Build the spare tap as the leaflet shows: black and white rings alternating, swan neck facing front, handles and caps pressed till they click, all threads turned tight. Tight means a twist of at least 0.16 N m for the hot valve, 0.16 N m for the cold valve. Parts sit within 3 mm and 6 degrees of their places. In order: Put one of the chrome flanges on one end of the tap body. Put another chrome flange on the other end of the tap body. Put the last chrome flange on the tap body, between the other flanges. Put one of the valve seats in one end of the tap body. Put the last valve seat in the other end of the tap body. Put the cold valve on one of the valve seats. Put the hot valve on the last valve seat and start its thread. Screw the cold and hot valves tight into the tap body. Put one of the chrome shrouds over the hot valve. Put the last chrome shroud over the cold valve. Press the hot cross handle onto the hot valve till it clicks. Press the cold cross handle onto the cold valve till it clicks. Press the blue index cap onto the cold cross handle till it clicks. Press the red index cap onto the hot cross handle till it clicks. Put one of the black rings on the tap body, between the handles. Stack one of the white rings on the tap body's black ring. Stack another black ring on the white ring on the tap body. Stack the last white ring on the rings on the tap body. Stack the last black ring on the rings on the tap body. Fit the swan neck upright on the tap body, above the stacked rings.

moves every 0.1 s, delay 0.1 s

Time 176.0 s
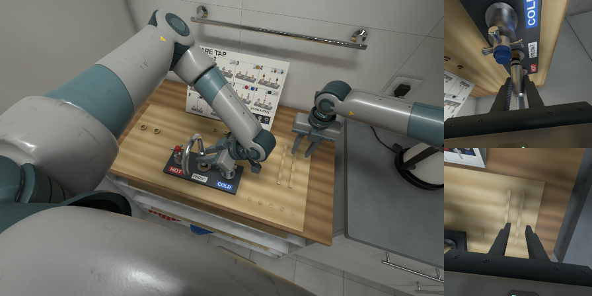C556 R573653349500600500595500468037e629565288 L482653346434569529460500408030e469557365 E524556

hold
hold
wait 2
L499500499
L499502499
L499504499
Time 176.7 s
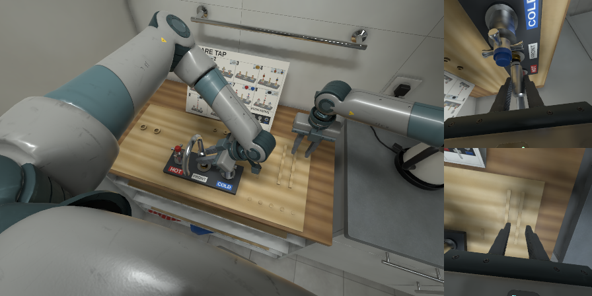C556 R573653349500600500595500468037e629565288 L482654346434569529460500408030e470558364 E524556

L499505499
L499497499
hold
hold
hold
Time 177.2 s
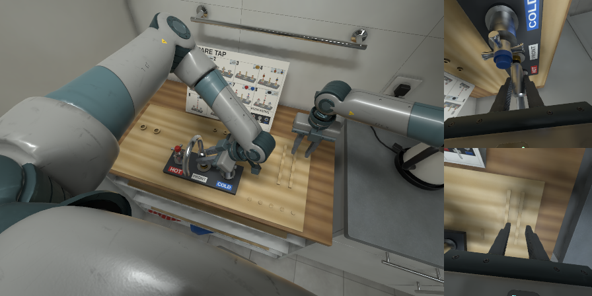C557 R573653349500600500595500468037e629565288 L482654346434569529460500408030e469558364 E524556

hold
hold
L500501499
L500503498
hold
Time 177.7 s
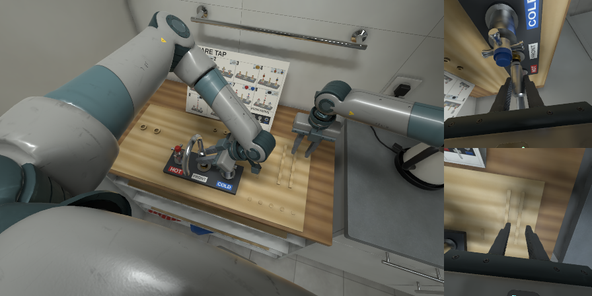C556 R573653349500600500595500468037e629565288 L482654346433569529460500408030e470558364 E524556

hold
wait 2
L499498499
L498496499
hold
L499498499
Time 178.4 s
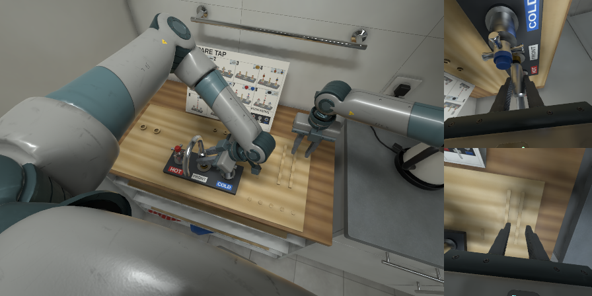C557 R573653349500600500595500468037e629565288 L482655346434569529460500408030e469558364 E524556

L499501498
L499504498
L499505498
L499505499
L499505499
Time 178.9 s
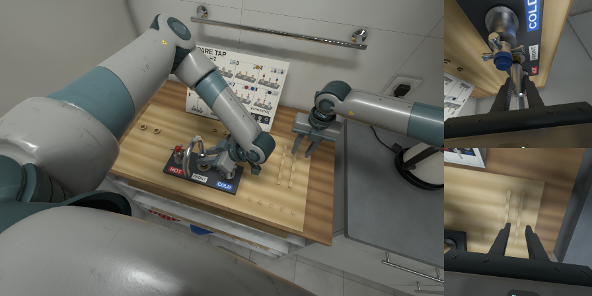C557 R573653349500600500595500468037e629565288 L482656346434569529460500409030e470560364 E524556

L499505499
L499505498
L499505498
hold
L499502498
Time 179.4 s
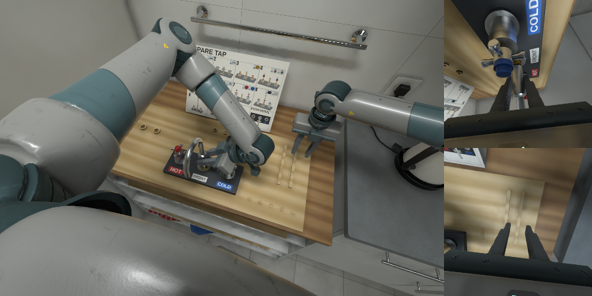C557 R573653349500600500595500468037e629565288 L482658346433569529460500408030e470562364 E524556

hold
hold
hold
L498500499500500500516
L500499498
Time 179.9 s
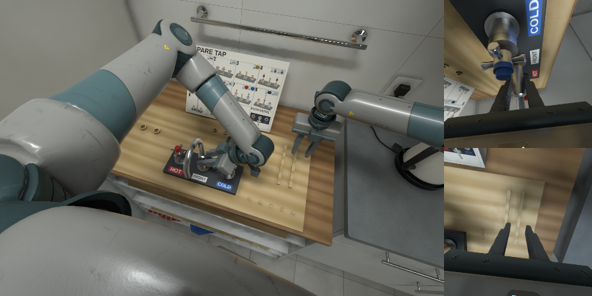C556 R573653349500600500595500468037e629565288 L482659346433569529460500409046e470562364 E524556

L507492496
L515483492
L522473490
L525468488
L525464488
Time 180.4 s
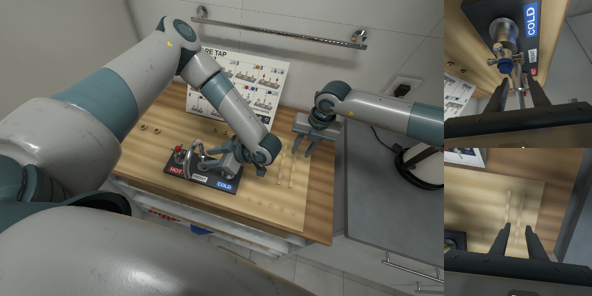C556 R573653349500600500595500468037e629565288 L488652343434569529459500409046e475558363 E524556

L523463489e523469497
L521461490e527459495
L518461491e523460495
Re499500501 L514463492e514467496
L509469494e510471496
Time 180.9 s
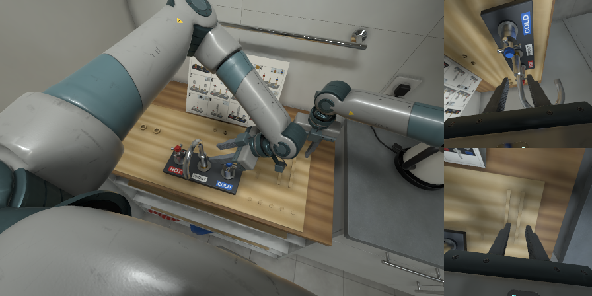C556 R573653349500600500595500468037e629565288 L497636339434569529459500409046e484544362 E524556

L504480497e507478497
hold
hold
hold
hold
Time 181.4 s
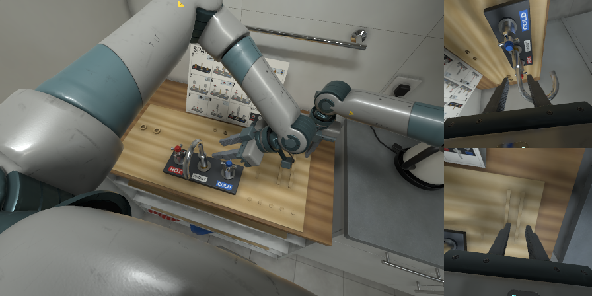C556 R573653349500600500595500468037e629565288 L498631339433569529460500409046e486538361 E524556

L499499499
hold
hold
hold
hold
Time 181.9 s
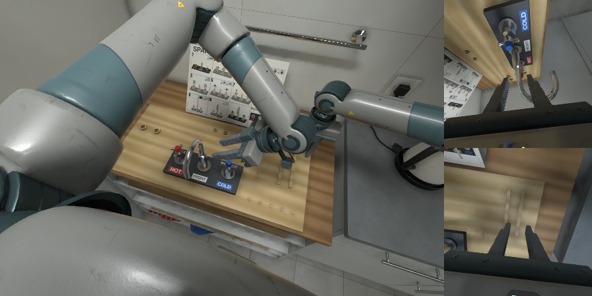C556 R573653349500600500595500468037e629565288 L498631339433569529460500409046e486538361 E524556

hold
hold
hold
hold
hold
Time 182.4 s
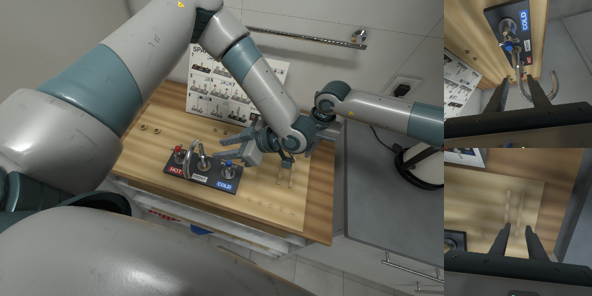C556 R573653349500600500595500468037e629565288 L498631339433569529460500409046e486538361 E524556

done
